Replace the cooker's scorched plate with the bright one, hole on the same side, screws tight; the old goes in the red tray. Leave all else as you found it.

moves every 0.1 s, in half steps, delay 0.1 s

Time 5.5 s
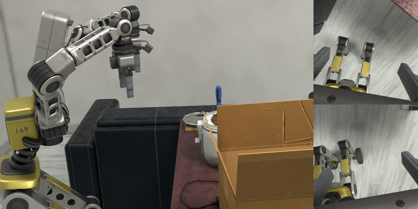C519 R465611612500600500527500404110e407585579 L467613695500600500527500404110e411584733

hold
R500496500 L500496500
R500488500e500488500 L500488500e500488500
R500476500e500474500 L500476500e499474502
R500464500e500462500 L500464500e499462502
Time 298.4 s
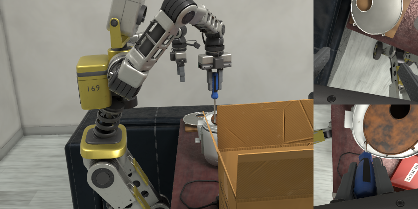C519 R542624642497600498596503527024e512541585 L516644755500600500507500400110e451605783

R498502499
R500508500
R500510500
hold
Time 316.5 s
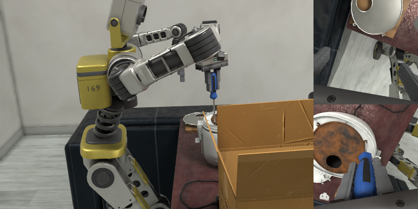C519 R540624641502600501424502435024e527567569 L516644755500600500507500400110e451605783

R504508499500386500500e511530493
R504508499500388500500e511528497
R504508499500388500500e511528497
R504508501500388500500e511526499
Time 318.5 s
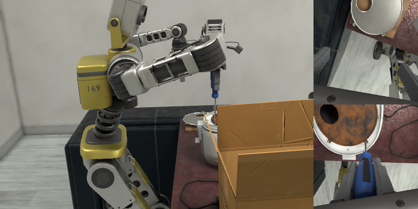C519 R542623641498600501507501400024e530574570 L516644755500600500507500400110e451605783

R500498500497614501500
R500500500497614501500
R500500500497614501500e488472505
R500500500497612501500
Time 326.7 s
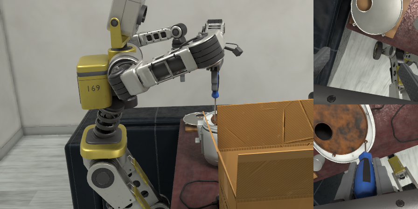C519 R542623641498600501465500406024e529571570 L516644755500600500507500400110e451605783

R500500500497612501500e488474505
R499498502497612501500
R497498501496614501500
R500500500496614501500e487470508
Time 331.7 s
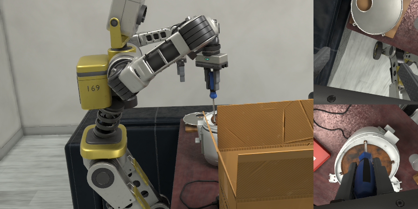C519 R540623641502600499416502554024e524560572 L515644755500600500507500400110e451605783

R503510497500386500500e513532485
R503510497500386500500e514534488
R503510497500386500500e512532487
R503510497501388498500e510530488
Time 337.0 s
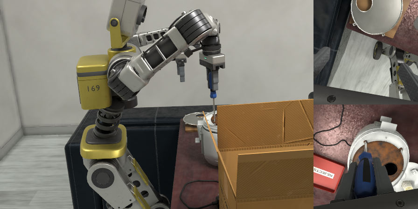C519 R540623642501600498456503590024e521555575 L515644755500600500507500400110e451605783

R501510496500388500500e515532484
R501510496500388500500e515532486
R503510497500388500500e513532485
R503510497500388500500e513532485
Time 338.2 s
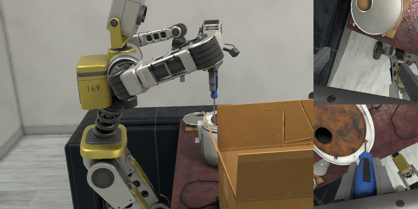C519 R541623640501600502475502403024e529572568 L516644755500600500507500400110e451605783

R504510501502388501500e510526501
R503510503502390501500e510524503
R503510503502400501500
R501510503502418501500
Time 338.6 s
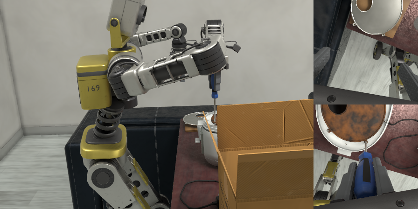C519 R542623641499600502552502415024e531576569 L516644755500600500507500400110e451605783

R501510503502450501500
hold
hold
hold
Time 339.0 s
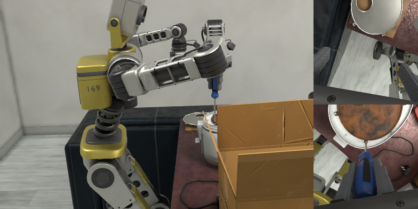C519 R542623641498600501580502440024e532578570 L515644755500600500507500400110e451605783

R500502500500508500500
R500496500500524500500
R500496500500550500500
R500496500499576502500
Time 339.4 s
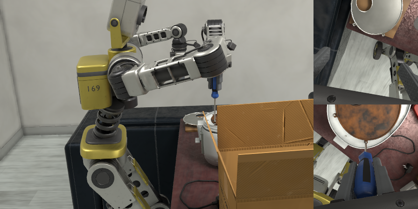C519 R542623641498600501572502430024e531577570 L516644755500600500507500400110e451605783

R503498499499596502500e492478500
R503500499497608501500
R500500500497612501500
R500500500497614501500e491476501
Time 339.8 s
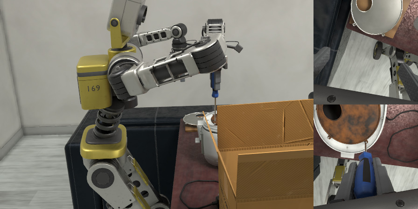C519 R542622641498600501517502401024e530574569 L516644755500600500507500400110e451605783

R500500500497614501500
R498500499496614501500
R500500500496614501500e488472505
R500498500497612501500
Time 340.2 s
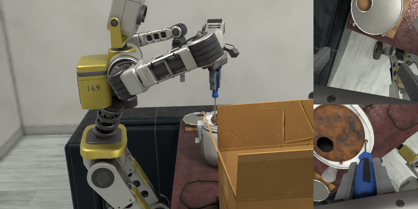C519 R542622641498600501438499422024e528569570 L516644755500600500507500400110e451605783

R500498500498612499500
R497500501496614501500e487472507
R499500502496614501500
R499500502496614499500
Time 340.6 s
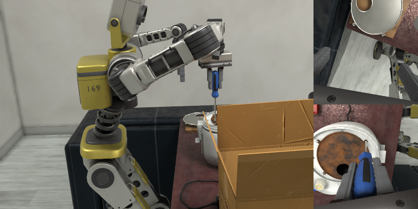C519 R542622641497600500400497505024e525562572 L516644755500600500507500400110e451605783

R499500502496614499500e484468512
R497500501496612499500
R499498502496612499500
R499500502496614499500e481466515
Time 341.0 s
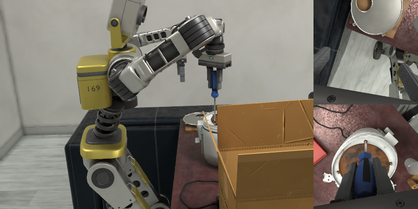C519 R542622641498600499430499571024e522557574 L516644755500600500507500400110e451605783

R499500502496614499500
R499500504496612499500
R501500503496612499500
R501500503497614497500e473464525
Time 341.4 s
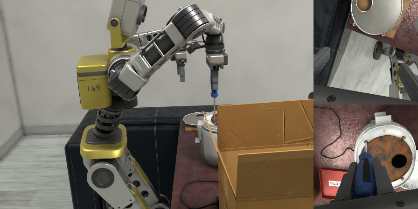C519 R542622642497600498506502600024e518550577 L516644755500600500507500400110e451605783

R499498502497614497500
R499498502497612497500
R502500501496600499500e485482516
R502502501498582499500
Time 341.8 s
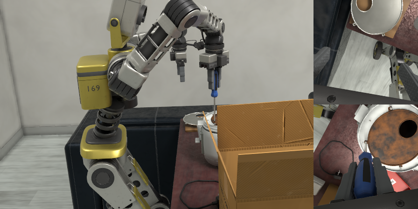C519 R542622642498600498579503562024e513543583 L516644755500600500507500400110e451605783

R500504500500548500500
R500506500
R500508500
R500508500
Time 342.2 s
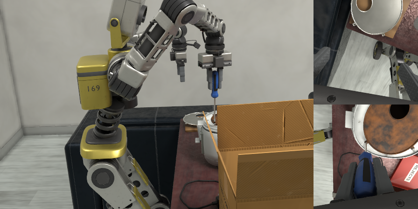C519 R542623642497600498596503527024e511541584 L516644755500600500507500400110e451605783

R500510500
hold
R501510498500500500500
hold
R501508498
R501502498
R501496496
R501498496
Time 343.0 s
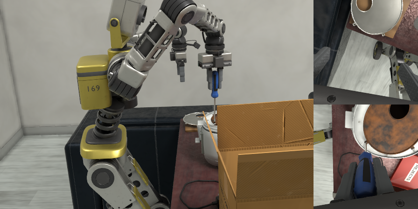C519 R542623642497600498596503527024e511541584 L516644755500600500507500400110e451605783

R500502500
R500508500
R500510500
hold
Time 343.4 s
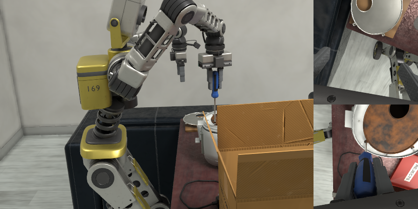C519 R542623642497600498596503527024e511541584 L515644755500600500507500400110e451605783

hold
R500510500500486500500
R499510497500474500500
R494510494504480495500
R487510490507488490500
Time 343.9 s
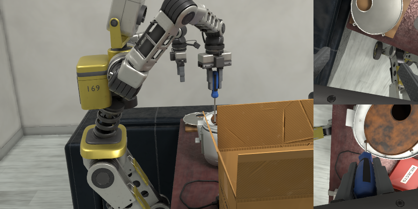C519 R542623642498600498593503535024e512542584 L515644755500600500507500400110e451605783

R488510490507472492500
R497510497501446498500
R507510504494430506500
R510510509490424512500
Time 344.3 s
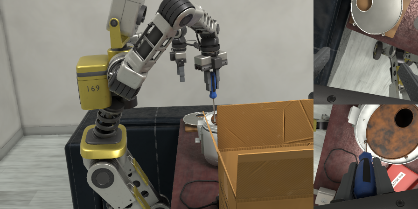C519 R540623641503600502583496556024e511542578 L515644755500600500507500400110e451605783

R506510506492410506500
R498510499497396501500
R497510497502390501500
R497510495502388501500
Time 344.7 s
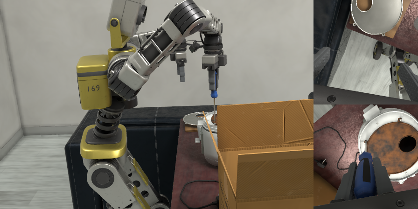C519 R541623642500600497524503597024e519550577 L515644755500600500507500400110e451605783

R497510497500388500500
R499510497500388500500e517528484
R499510496499388502500e515528486
R499510496499388502500e515530484
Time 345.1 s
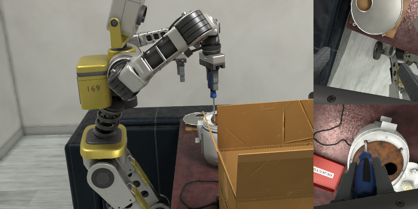C519 R540623642502600498455502589024e521555574 L516644755500600500507500400110e451605783

R499510496500388500500e515532484
R499510496500388500500e515532486
R501510496500388500500e513532485
R502510494500388500500
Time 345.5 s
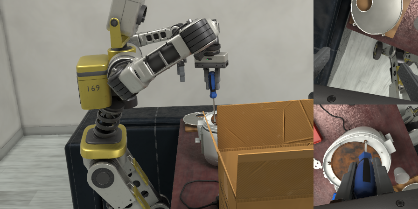C519 R540623641503600500404503529024e524561571 L516644755500600500507500400110e451605783

R504510495500388500500
R503510497498390499500
R505510497498390499500e512526495
R505510497500388500500e509524497
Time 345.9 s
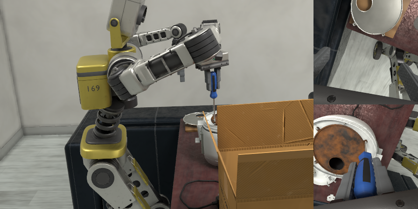C519 R540623640502600502413503451024e527567569 L515644755500600500507500400110e451605783

R505510497500388500500
R504510499500388500500
R504510499500388500500
R504510501500388500500e510524501
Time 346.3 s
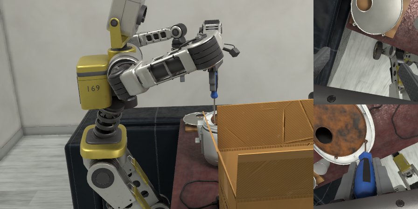C519 R541623640500600503475503403024e529572568 L515644755500600500507500400110e451605783

R504510501500388500500e510520503
R504510501500390500500e510522503
R502510501500402500500
R501510503500420500500
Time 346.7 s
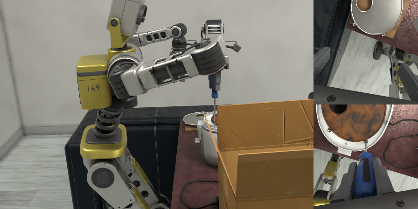C519 R542623640498600502553503415024e531576569 L516644755500600500507500400110e451605783

R500510500500452500500
R500510500
hold
R500510500500498500500
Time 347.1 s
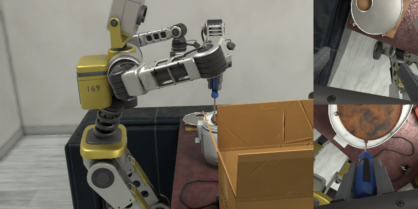C519 R542623641498600502580503440024e532578569 L515644755500600500507500400110e451605783

R500508500
R500502500500508500500
R502496501500524500500
R503496499499550502500
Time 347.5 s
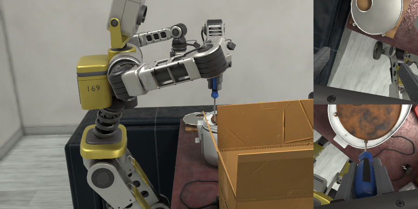C519 R542623641498600502575502434024e531578569 L516644755500600500507500400110e451605783

R501496498497576501500e494480500
R501498498497596501500
R500500500497608501500
R500500500497614501500e490476499
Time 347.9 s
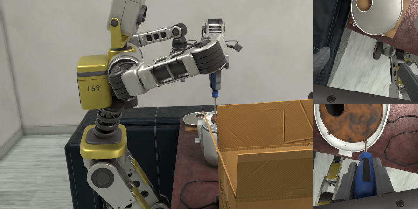C519 R542622640498600501517502401024e530574569 L516644755500600500507500400110e451605783

R500500500497614501500
R500500500497612501500
R500500500497612501500e489474503
R500498500497614501500
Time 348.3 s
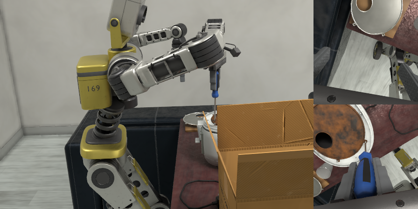C519 R542622640498600501447500415024e529570569 L516644755500600500507500400110e451605783

R500498500496614501500
R500500500496614501500e489472507
R499500502496614499500
R497500501496612499500
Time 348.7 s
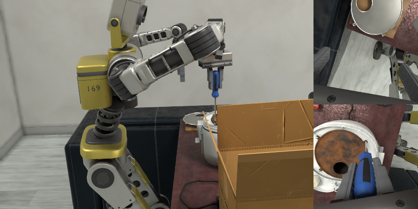C519 R542622641498600500401498485024e526564571 L516644755500600500507500400110e451605783

R497500501498612499500e484470510
R499500502498614499500
R499500502496614499500
R499500502496614501500e482468517
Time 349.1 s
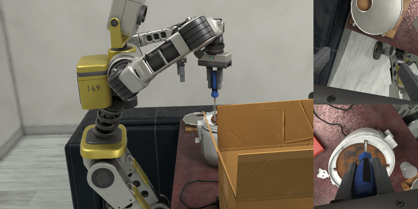C519 R542622641498600500423499563024e523558572 L516644755500600500507500400110e451605783

R499500502496614499500
R499498502496612499500
R499498502496612499500
R501500503496614499500e476464524
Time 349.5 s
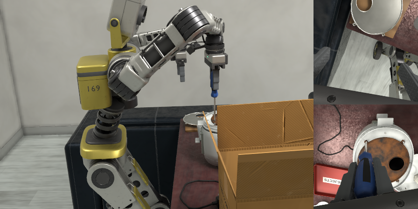C519 R542622641497600499496501600024e519551576 L516644755500600500507500400110e451605783

R501500503496614499500
R501500503497612497500
R500500500497610497500
R500500500496600499500e487484515
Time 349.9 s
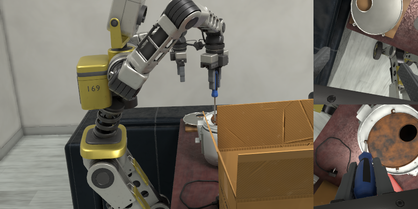C519 R542622642498600498572503570024e514544581 L516644755500600500507500400110e451605783

R500502500498582499500
R502504501498548499500
R500504500
R500506500500502500500
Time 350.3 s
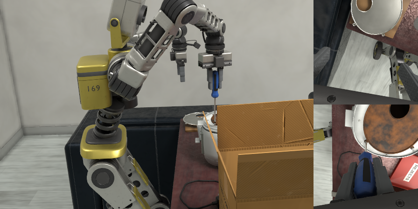C519 R542623642497600498596503527024e511541584 L516644755500600500507500400110e451605783

R500510500
hold
hold
R500502500
R498496499
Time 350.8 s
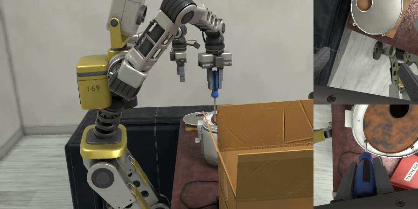C519 R542623642497600498596503527024e511541585 L516644755500600500507500400110e451605783

R497498501
R499502502
R500508500500500500500
R500508500
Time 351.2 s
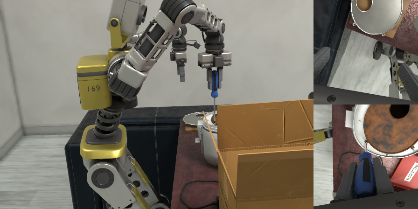C519 R542623642497600498596503527024e511541584 L516644755500600500507500400110e451605783

hold
R501510498
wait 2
R500510500502468501500
R499510497502440501500
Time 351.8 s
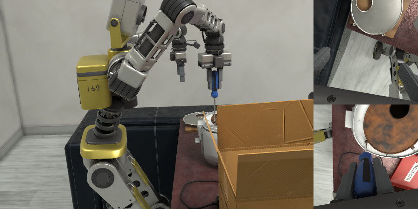C519 R542623642497600498596503527024e511541584 L515644755500600500507500400110e451605783

R494510494506452495500
R487510490509480490500
R490510493507488492500
R497510497501480498500
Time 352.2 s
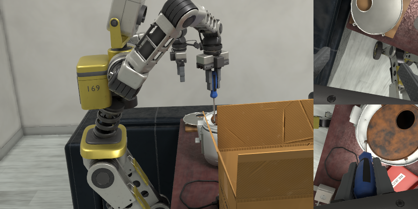C519 R540623641502600501584498554024e511543579 L516644755500600500507500400110e451605783

R506510506494458506500
R510510509491434510500
R506510506494412506500
R500510500499396502500
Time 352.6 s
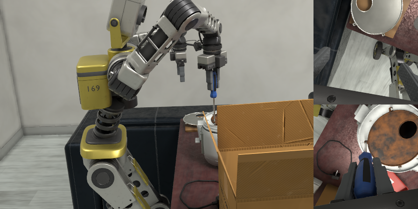C519 R541623642500600498565502576024e515545580 L516644755500600500507500400110e451605783

R497510497502390501500
R497510497502388501500e521530481
R499510497499388502500e518528483
R499510497500386500500e518530483
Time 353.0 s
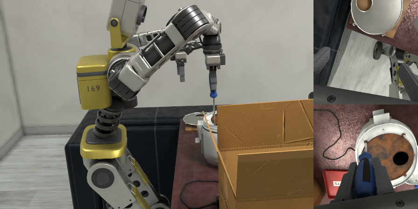C519 R541623642501600498494502600024e519552576 L516644755500600500507500400110e451605783

R499510497500386500500
R499508496500388500500
R499508496500388500500
R501508496502388501500e514532483
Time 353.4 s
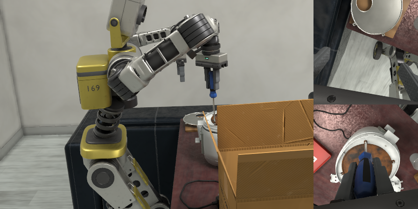C519 R540623641502600498423503564024e523558573 L516644755500600500507500400110e451605783

R501508496500388500500e511530485
R501508496500388500500e510530487
R503508497500388500500e512532487
R503508497499388502500e514532490
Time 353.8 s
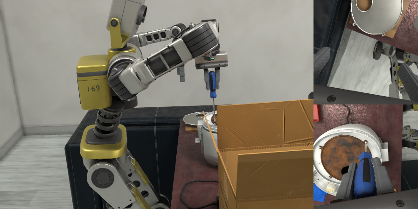C519 R540623641503600500401503488024e525563570 L515644755500600500507500400110e451605783

R505508497499388502500e513532492
R504508499500388500500e511530493
R504508499500388500500e510528495
R504508499500390500500e511528497
